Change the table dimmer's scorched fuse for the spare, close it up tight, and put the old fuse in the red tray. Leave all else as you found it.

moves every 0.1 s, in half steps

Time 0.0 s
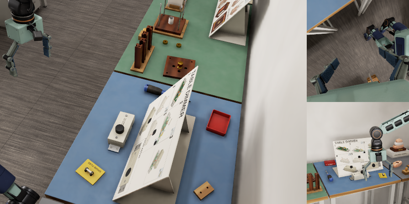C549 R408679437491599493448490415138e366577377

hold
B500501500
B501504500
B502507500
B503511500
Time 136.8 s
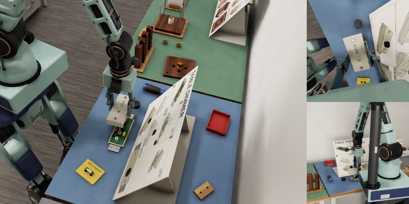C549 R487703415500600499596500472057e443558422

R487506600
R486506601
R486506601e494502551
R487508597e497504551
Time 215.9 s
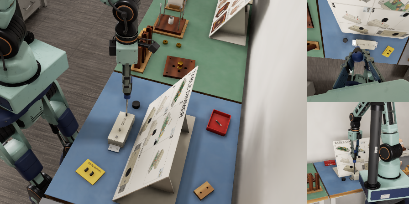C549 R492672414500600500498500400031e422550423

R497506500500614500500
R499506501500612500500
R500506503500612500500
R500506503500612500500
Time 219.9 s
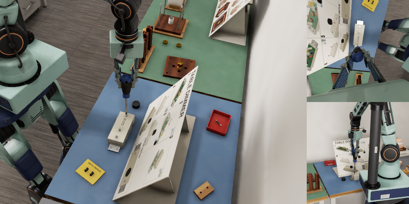C549 R492671415500600500402500480031e422550433

R499500499501396501500
R499500499501396501500
R500500497500398500500
R500500497500398500500
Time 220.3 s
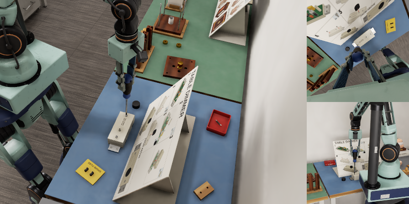C549 R492671414500600500445500417031e422550430

R499500499500396500500
R501500499500396500500
R501498499500396500500e500500500
R501498499500398500500
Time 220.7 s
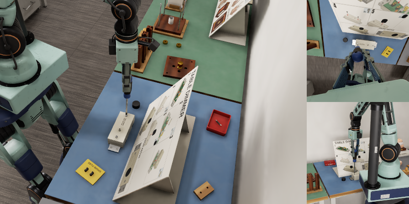C549 R492671414500600500521500402031e422550429

R500500500500396500500
R500500497500398500500
R501500499501396501500
R503500500501396501500
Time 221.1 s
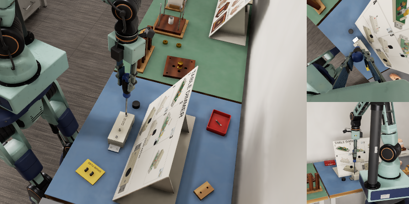C549 R492671414500600500584501446031e422550427

R503500500500404500500
R501500499500442500500
R500498500500480500500
hold
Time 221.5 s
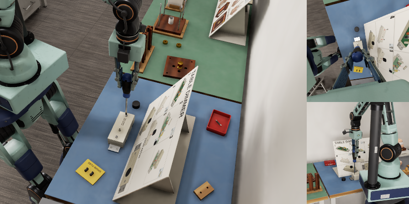C549 R492671414499600500598500479031e422550427

hold
R501502501
R501504501
R501510501
R500514500500506500500
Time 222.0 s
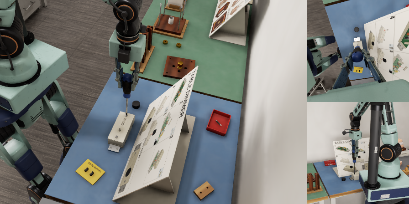C549 R492672414500600500598500479031e423550427

R500510500500542500500
R500508500500582500500
R499506501499600499500e502502513
R499506501499602499500
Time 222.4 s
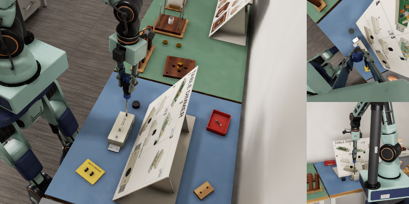C549 R492672414499600500575501434031e424550428

R499506501499602499500
R500506500500604497500
R500506500500604497500
R501506501499602499500
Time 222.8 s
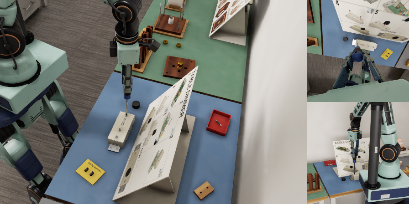C549 R492672414500600500508500400031e424550430

R501506501499602499500
R501506501499604499500e502502515
R500506500500604497500
R501506501499604499500
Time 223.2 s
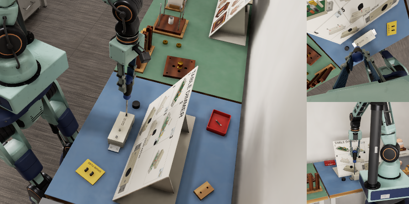C549 R492672414499600500436500424031e424551432

R501506501499602499500
R501506501499604499500e502504521
R501506501499606499500
R501506501499606499500
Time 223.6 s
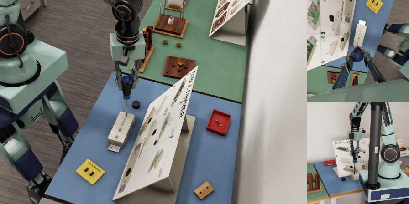C549 R492672415499600500401499489031e425551436

R503506500499606499500
R503506500499600499500
R503506500499564499500
R500506500500526497500
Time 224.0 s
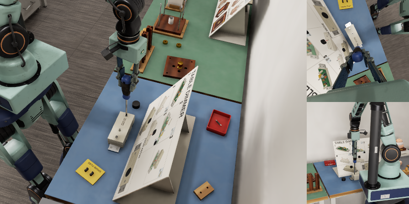C549 R493672415499600500413499549031e426552440

hold
hold
R501498499500492500500
R500486500500476500500
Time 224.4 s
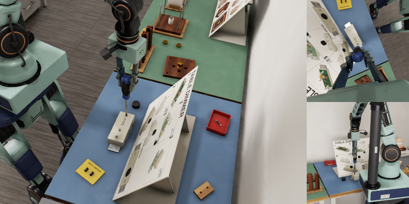C549 R492672415500600500413500549031e425552439

R500470500500454500500
R499460499500436500500
R497472486500420500500
R492486473501406501500
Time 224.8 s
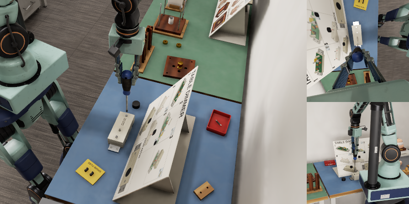C549 R492666414500600500400500504031e420550433

R489496468501400501500e497498486
R490500466500398500500
R489500468500398500500
R489500465499400501500
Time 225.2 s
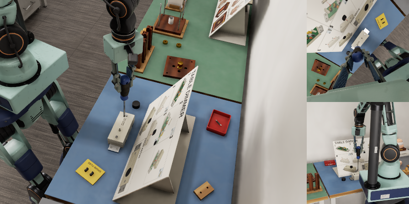C549 R490665406500600500425500434031e419549429

R490500464499398501500
R491500465500398500500
R491500465500398500500
R490500466500398500500
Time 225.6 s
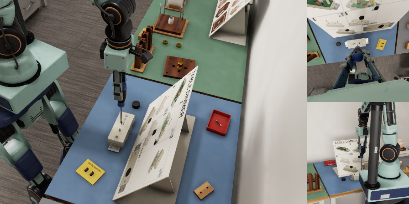C549 R487665399500600500492500400031e418549426

R491500468500398500500
R493500466500400500500
R493498469499410501500
R493502475499424501500
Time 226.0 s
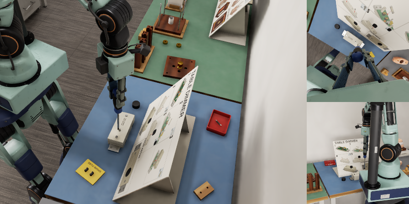C549 R486665391500600500562500421031e419549424

R495514485500450500500
R497524492500476500500e522504509
R500518497500492500500
hold
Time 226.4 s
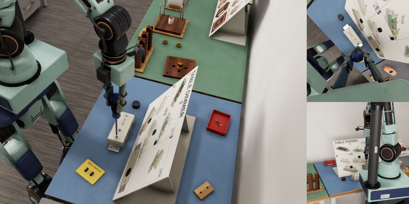C549 R485669389500600500579500438031e422550425

hold
R499498499
R500500500500498500500
R500500500
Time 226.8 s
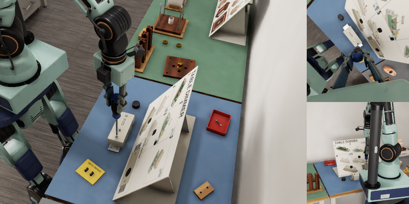C549 R485669389500600500579500439031e422550425

hold
hold
R499504499
R499508499
R499514499
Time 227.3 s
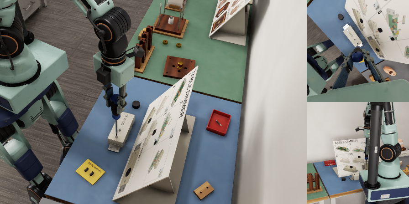C549 R485670389500600500579500439031e423550425

R499516499500508500500
R500512500500544500500
R499508501500584500500
R500508503500602500500
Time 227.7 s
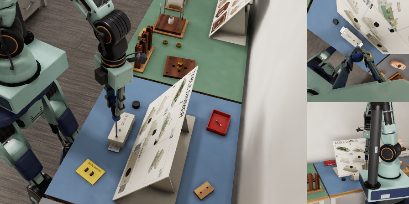C549 R485671389500600500556500417031e424550426

R500506503499608499500
R500506503499608499500e509504519
R500506500500608500500
R501506501500606500500
